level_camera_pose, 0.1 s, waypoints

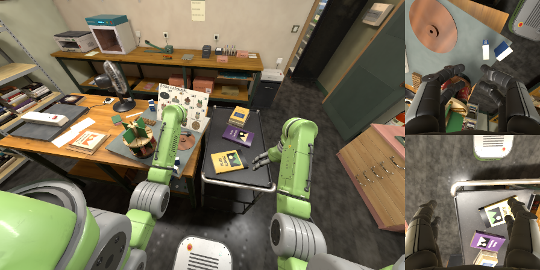R 319 575 308, 0 100 0, -98 0 17, 126, tips 18 -74 147, 18 74 147, -18 74 147, -18 -74 147. L -173 588 448, -25 96 12, 7 14 -99, 28, tips 19 22 146, 18 -22 146, -18 -22 146, -18 22 146. Base. Head 10 48. Camera 790, 0 75 67, 100 0 0
R580644327500600500402500517126t500500500i500500500m500500500r500500500 L457647362475596512507514401028t500500500i500500500m500500500r500500500 B500500500 E500500

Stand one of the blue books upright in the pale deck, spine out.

L464658358468594494523501403027 E498499
